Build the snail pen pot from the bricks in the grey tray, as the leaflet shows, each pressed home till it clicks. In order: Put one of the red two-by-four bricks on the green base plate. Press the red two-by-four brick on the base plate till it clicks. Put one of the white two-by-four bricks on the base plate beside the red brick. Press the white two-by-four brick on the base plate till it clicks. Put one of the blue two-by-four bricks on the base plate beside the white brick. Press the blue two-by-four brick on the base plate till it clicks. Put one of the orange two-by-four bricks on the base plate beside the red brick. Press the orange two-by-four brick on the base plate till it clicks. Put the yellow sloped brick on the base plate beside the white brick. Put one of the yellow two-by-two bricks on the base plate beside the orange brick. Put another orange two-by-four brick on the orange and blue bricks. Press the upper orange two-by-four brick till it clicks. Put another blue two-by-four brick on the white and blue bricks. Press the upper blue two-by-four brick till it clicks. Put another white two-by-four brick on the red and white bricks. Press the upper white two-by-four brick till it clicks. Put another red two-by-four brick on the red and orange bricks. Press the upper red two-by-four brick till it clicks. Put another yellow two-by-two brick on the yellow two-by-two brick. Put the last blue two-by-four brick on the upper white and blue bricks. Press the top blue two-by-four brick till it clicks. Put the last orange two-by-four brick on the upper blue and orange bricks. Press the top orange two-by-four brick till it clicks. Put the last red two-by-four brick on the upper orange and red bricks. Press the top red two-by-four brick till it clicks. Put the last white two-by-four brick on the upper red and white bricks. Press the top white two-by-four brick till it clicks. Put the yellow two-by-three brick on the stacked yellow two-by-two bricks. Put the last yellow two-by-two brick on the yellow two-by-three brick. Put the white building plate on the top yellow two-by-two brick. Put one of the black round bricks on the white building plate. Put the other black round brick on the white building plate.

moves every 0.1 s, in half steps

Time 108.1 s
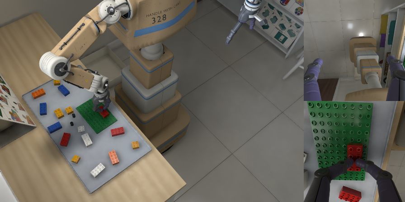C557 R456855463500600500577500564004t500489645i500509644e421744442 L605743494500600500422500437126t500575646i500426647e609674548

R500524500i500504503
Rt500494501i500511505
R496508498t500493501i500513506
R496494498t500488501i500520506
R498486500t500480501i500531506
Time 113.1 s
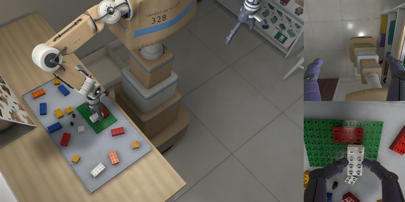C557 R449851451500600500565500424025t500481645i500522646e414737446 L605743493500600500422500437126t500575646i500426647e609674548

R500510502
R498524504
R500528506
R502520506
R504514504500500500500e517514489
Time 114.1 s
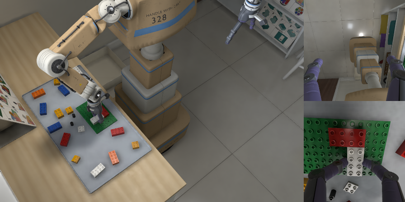C557 R449859452500600500565500424025t500480645i500522646e419741443 L605743494500600500422500437126t500575646i500426647e609674548

R500502502t500497501i500503501
R500500502t500496500i500504500
R500490502
R502480504i500502500
R502472504t500498500i500500501
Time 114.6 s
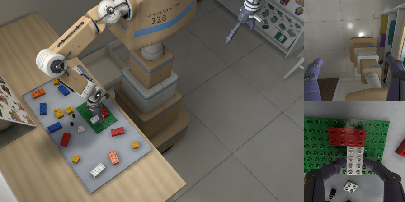C557 R449858452500600500565500424034t500476645i500526646e418740444 L605743493500600500422500437126t500575646i500426647e609674548

R500470502t500504501i500495501
R500476500t500510501i500489500
R502484500t500511501i500487500
Rt500503499i500493498
Rt500513494i500479491
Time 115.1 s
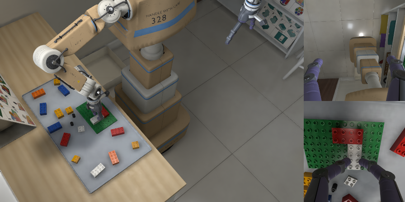C557 R449853452500600500565500424014t500485646i500515647e416737445 L605743493500600500422500437126t500575646i500426647e609674548

R500500502t500505498i500494498
R500502502t500513495i500484493
R500508502t500517492i500479488
R500514502t500499501i500500501
R500520502t500496502i500504503
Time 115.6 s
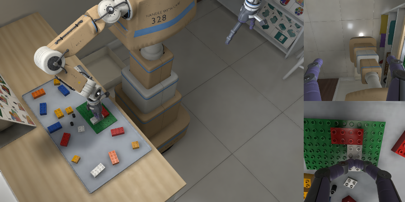C557 R449855452500600500565500424000t500494643i500505642e417739445 L605743493500600500422500437126t500575646i500426647e609674548

R502522502t500492504i500508505
R502522502t500492504i500507503
R502518502t500493504i500504503
R502506502i500505503
R502494502t500488505i500510504
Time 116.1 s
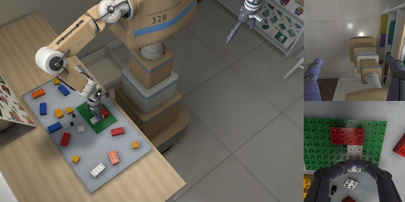C557 R449856452499600500565500424000t500494642i500507643e417739444 L605743494500600500422500437126t500575646i500426647e609674548

R500486502t500479504i500521503
R500482504t500479503i500521503
R502484504i500515501
Rt500496500i500506500
hold
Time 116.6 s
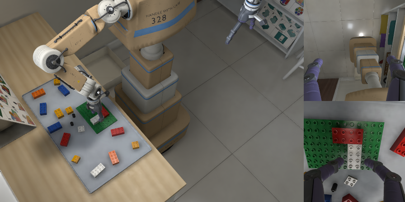C557 R449853452500600500565500424041t500471646i500528647e416737445 L605743494500600500422500437126t500575646i500426647e609674548

hold
R484490505500496500500
R461482510500490500500
R429480516500478500500
R405480521500466500500
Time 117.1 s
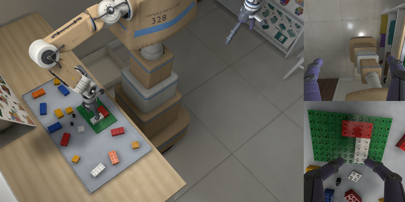C557 R442851453500600500571500429041t500471646i500528646e410733450 L605743493500600500422500437126t500575646i500426647e609674548

R385480526500452500500
R378484528498444500500
R377490526498436500500
R375494526500432500500
R375502526500434500500e506492490
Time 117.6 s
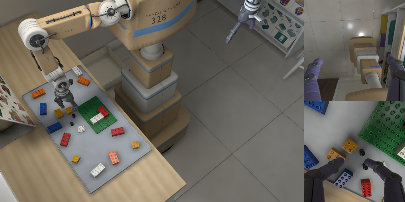C557 R414848458500600500594500466041t500471646i500528646e403722461 L605743494500600500422500437126t500575646i500426647e609674548

R372510528500438500500e520518467
R379518526498444500500e522548461
R393520523498456500500
R421520520498470500500
R449520513498482500500
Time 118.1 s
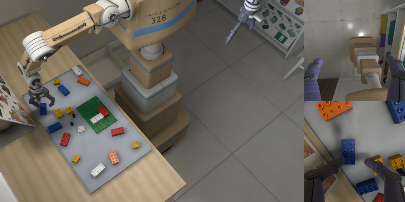C557 R383852464500600501599500514041t500471646i500528646e407733455 L605743493500600500422500437126t500575646i500426647e609674548

R478512509
hold
hold
R502498500500500502500
hold
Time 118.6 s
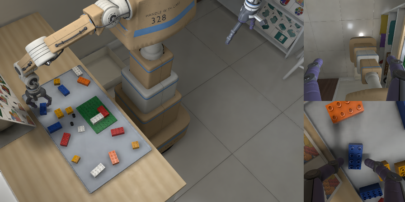C557 R379854465500600500598500520041t500471646i500528646e408738454 L605743493500600500422500437126t500575646i500426647e609674548

hold
R502514502
R504530502
R504528502
R502514502t500505500i500495500e500516506
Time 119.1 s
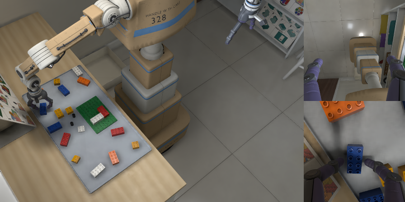C557 R379859465500600500598500520041t500471646i500528646e409743454 L605743493500600500422500437126t500575646i500426647e609674548

Re496504506
R500498504t500505500
Rt500505500i500495500
R500492502t500505500i500495500
R500476502500502500500t500501500i500499500
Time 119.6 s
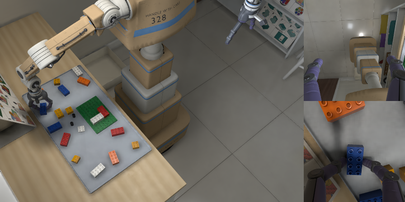C557 R379860465500600500598500520029t500478646i500523647e408743455 L605743493500600500422500437126t500575646i500426647e609674548

R504456502t500511496i500483494
R526448499498496500500t500523490i500466484
R554450495500490500500t500531484i500456474
R586460492500482498500i500458475e498426498 Le496500496
R611470490500474498500t500531484i500457475
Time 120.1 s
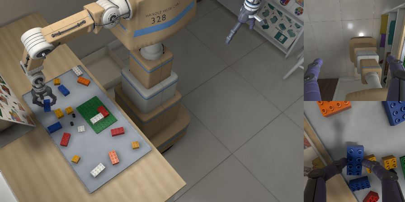C557 R389849463500600499597501525025t500480645i500521646e406726455 L605743493500600500422500437126t500575646i500426647e609674548

R621482490502466498500
R623490486500464498500
R621498488500464500500
R619504490500466500500
R617510490500470500500
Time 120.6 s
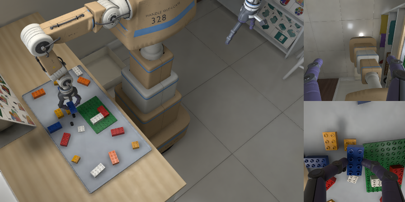C557 R421847460500600500584501554025t500480645i500521646e408722453 L605743493500600500422500437126t500575646i500426647e609674548

R605512489500474498500
R579514492500482498500
R548514496502492500500
R524508501
R508502502500500500500
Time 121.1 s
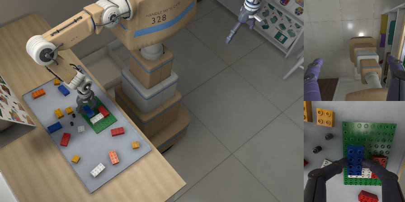C557 R438851458500600500576500565025t500480645i500521646e410732451 L605743493500600500422500437126t500575646i500426647e609674548

hold
hold
hold
hold
R498512502
R498526502
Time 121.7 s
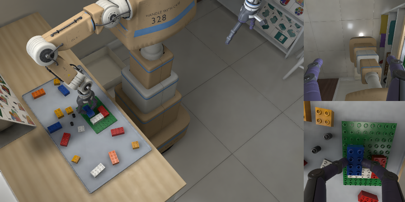C557 R438852458500600500576500565025t500480645i500521646e410733451 L605743493500600500422500437126t500575646i500426647e609674548

R500526502500498500500
R502520500
R502516500
R502514502
R500510502
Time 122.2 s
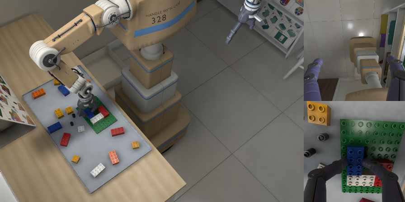C557 R438858458500600500576500565025t500480645i500521646e411738450 L605743493500600500422500437126t500575646i500426647e609674548

R502512502t500523490i500465483
R502510502t500508497i500487496
R502504502t500499500i500501500
Rt500497500i500503500
R500500502t500497500
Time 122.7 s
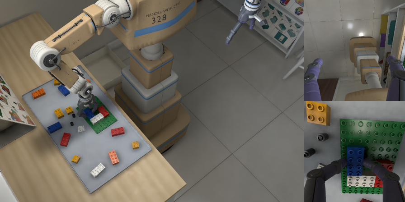C557 R439859458500600500576500565029t500478645i500524646e412739450 L605743493500600500422500437126t500575646i500426647e609674548

R500490504i500501500
R500478504
R502472502
R502470502t500503501i500495501
R500476502t500509501i500489501
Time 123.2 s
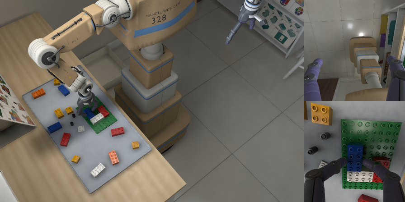C557 R439854458500600500576500565031t500476645i500524646e411735450 L605743493500600500422500437126t500575646i500426647e609674548

R500484504500502500500t500510501
R500492504t500503499i500494498
Rt500514495i500479491
R500500504t500505498i500492497
R500502502t500513495i500482492
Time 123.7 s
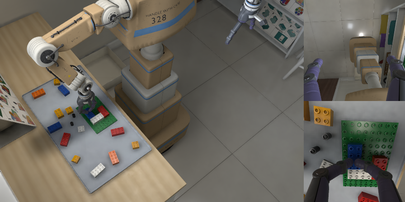C557 R439853458500600500576500565000t500491643i500505642e410734450 L605743493500600500422500437126t500575646i500426647e609674548

R500508502t500495503i500507504
R500514502t500501501i500499501
R500520504t500496503i500508504
R502526504t500495503
R504524506i500507503
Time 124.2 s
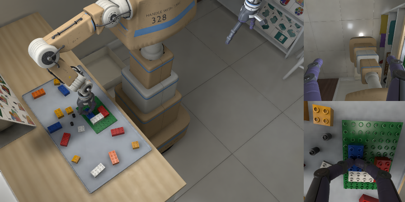C557 R438855458500600499576501565000t500492643i500507644e411736450 L605743494500600500422500437126t500575646i500426647e609674548

R504520506t500488504i500511503
R504508506t500486505i500512503
R504494506t500481506i500517504
R502486504t500470505i500529503
R502482504t500486500i500531502
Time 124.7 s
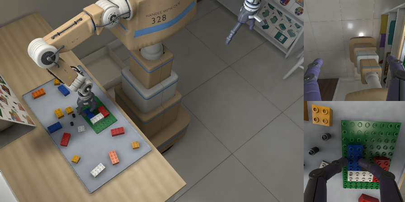C557 R438854458500600500576500565031t500474648i500521647e411735450 L604743493500600500422500437126t500575646i500426647e609674548

R502486504t500497498i500514500
R502492502i500499499
Rt500504499i500492500
hold
Ri500496500
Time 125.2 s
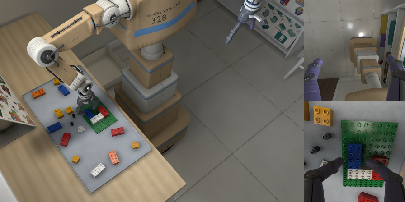C557 R439853458500600500576500565043t500471646i500530647e410734450 L605743493500600500422500437126t500575646i500426647e609674548

R498494504
R481488511498506500500
R461482518498516500500
R426478532500536500500
R400478543500556500500
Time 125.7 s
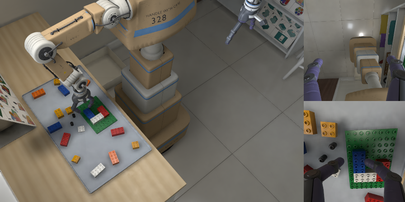C557 R430850461500600500584500554041t500471646i500528647e409728452 L605743493500600500422500437126t500575646i500426647e609674548

R383480550500576500500
R373482554500592500500
R375488554500598500500
R373494554498602500500
R375502552498600500500
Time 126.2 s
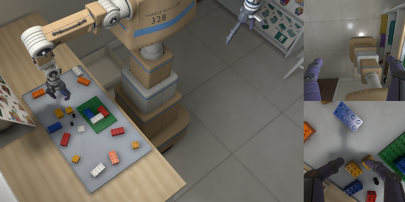C557 R399847474500600500598500478041t500471646i500528647e407726454 L605743493500600500422500437126t500575646i500426647e609674548

R371510552498598502500
R375518552500588502500
R389524548498572500500
R420524538498548500500
R449522527498530502500
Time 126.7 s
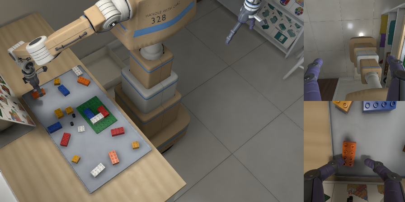C557 R369852485501600501561500421041t500471646i500528647e404747464 L604743493500600500422500437126t500575646i500426647e609674548

R475514511
R492504506498504502500
hold
R500498502
hold
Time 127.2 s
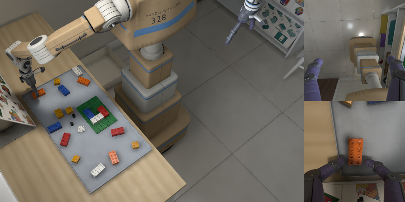C557 R366854487500600500556500417041t500471646i500528647e403751468 L605743493500600500422500437126t500575646i500426647e609674548

R500502502
R502516500
R504528500500498500500
R502526500
R500516502t500505500i500495500
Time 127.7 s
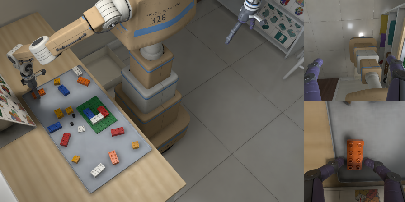C557 R366859486500600500557500418040t500471646i500528647e404754470 L605743493500600500422500437126t500575646i500426647e609674548

hold
R502498502i500495500
Rt500504500i500495500
R500492502t500504500i500495500
R500476502t500502500i500498500
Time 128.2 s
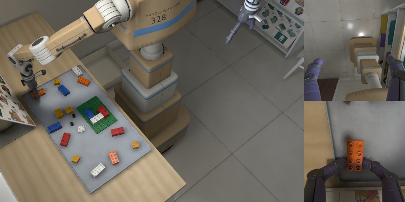C557 R366859486500600500557500418029t500477646i500523647e404754470 L605743493500600500422500437126t500575646i500426647e609674548

R506456502t500511496i500483493
R530448494t500522490i500466483
R559448487500498500500t500531484i500456473
R591456479t500530485i500458475
R615466474500496498500i500457475
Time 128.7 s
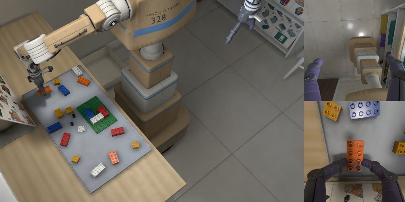C557 R380848483499600500557500418025t500480645i500521646e405739458 L605743493500600500422500437126t500575646i500426647e609674548

R630476472500494498500
R630484470500494498500
R632492469502494498500
R628498470502494498500
R628504470500492498500
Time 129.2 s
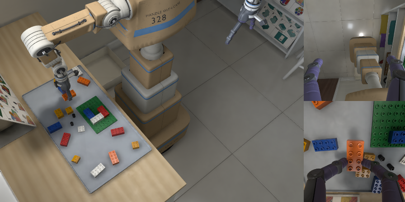C557 R414846475499600500562500421025t500480645i500521646e407724454 L605743493500600500422500437126t500575646i500426647e609674548

R630510470500494498500
R624514472500496498500
R611516474500496500500
R585516480
R557516487500498500500
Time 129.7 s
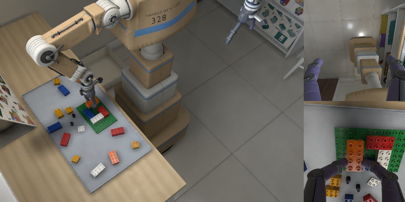C557 R441850468500600499565500424025t500480645i500521646e410733451 L605743493500600500422500437126t500575646i500426647e609674548

R526510497
hold
hold
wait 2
R500498502
R500506502
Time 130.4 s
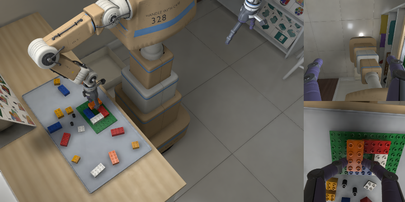C557 R443851468500600500565500424025t500480645i500521646e410736451 L605743493500600500422500437126t500575646i500426647e609674548

R500520504
R498526502
R498522498
R498518496
R500514500
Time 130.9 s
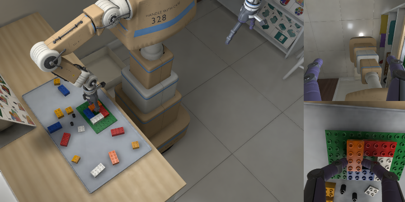C557 R443857467500600500565500424025t500480645i500521646e412741451 L605743493500600500422500437126t500575646i500426647e609674548

R500512502
R500512502
Rt500515494i500476490
R500506502t500499500i500499500
R500504502t500497500i500502500
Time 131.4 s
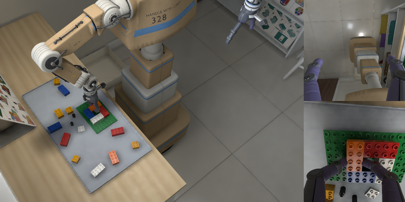C557 R443859467500600500565500424026t500479645i500521646e412742451 L605743493500600500422500437126t500575646i500426647e609674548

R500502502t500497500i500503500
R500494502
R502482502i500501500
R502476504
R500472504t500500501i500501501
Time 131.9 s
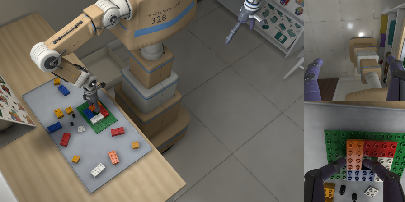C557 R443857467500600500565500424032t500476645i500524646e411741451 L605743493500600500422500437126t500575646i500426647e609674548

R504474506t500509501i500490501
R513478511
R515486515i500492500
R509494510t500507498i500488496
R502500506t500503501i500497500
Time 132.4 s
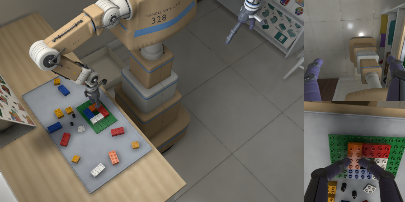C557 R445853469500600500565500424013t500485645i500514646e411739451 L605743493500600500422500437126t500575646i500426647e609674548

R500502502t500508497i500487495
R500504502t500500501i500502502
R500510502
R500518502
R500524504
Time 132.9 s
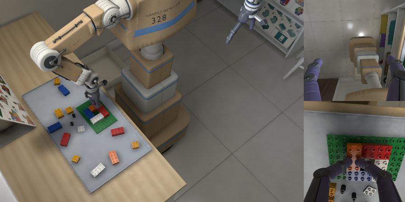C557 R445855469500600499565499424004t500488646i500509644e411741451 L605743493500600500422500437126t500575646i500426647e609674548

R498526506i500505503
Ri500507505
R496512504502500500500t500495501i500512506
R498500504t500494501i500514506
R498488504t500481501i500528506
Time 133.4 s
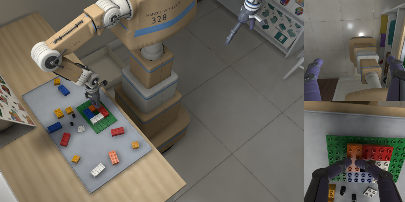C557 R445855469500600500565500424005t500486645i500508643e412741451 L605743494500600500422500437126t500575646i500426647e609674548

R500482502i500532505
R500484502t500490500i500525502
Rt500499500i500503499
Ri500493498
Ri500491499
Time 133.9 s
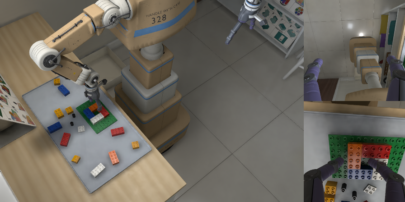C557 R445853469500600500565500424047t500471646i500534647e411739451 L605743493500600500422500437126t500575646i500426647e609674548

R500496502i500494499
R498492494500502500500
R495484478500506500500
R489480449500516500500
R482480415500528500500
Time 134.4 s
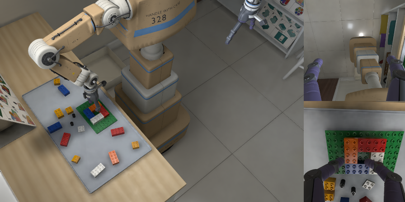C557 R444851466500600500562500422040t500471646i500528647e411735450 L605743493500600500422500437126t500575646i500426647e609674548

R477480393500542500500
R474480379500556500500
R472484378500562500500
R474492379500566502500
R474498375500568502500
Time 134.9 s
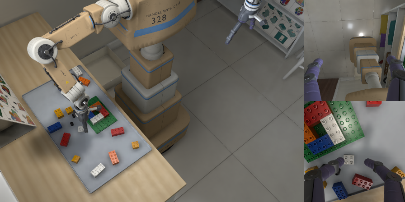C557 R438847432500600500516500401040t500472646i500528647e411731449 L605743493500600500422500437126t500575646i500426647e609674548

R476506379500566500500
R474510377498560500500
R474512383498552502500
R479512401498540502500
R486510427498526502500
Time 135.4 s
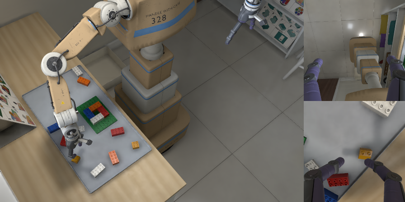C557 R432850402501600501466501406040t500472646i500528647e421745442 L605743493500600500422500437126t500575646i500426647e609674548

R492504460498512504500
R495500486498504504500
hold
hold
hold
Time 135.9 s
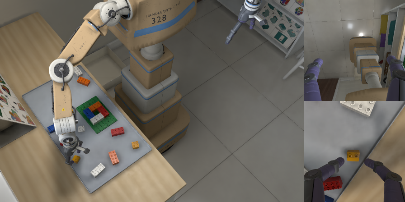C557 R431851396500600500460500408040t500472646i500528647e426749440 L605743493500600500422500437126t500575646i500426647e609674549

hold
hold
R502502502e506520500 L500506504e498510494
R502512502e506540506 L500514504e498518494
R500516506e505550510 L500518504e496522494
Re503538510
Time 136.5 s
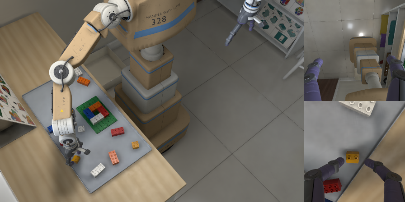C557 R431854396500600500461500408040t500472646i500528647e427755441 L605745493500600500422500437126t500575646i500426647e609676548

hold
hold
hold
hold
R502498508
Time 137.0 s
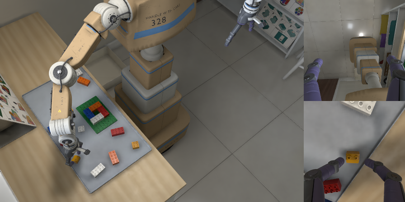C557 R430854396500600500461500408040t500472646i500528647e426757442 L605746493500600500422500437126t500575646i500426647e609677548

R501500512
R501512510
R500524506
R502524504
R500514504t500506500i500495500
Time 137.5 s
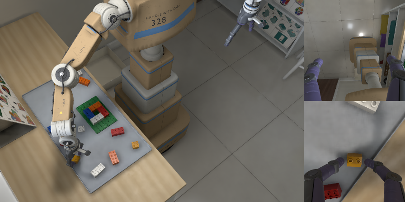C557 R430859397500600500460500408040t500472646i500528647e428760442 L605746493500600500422500437126t500575646i500426647e609677548

hold
R500496504t500506500i500495500 L500498506
Rt500506500i500495500
R502490504t500506500i500495500
R502474504t500512496i500483495
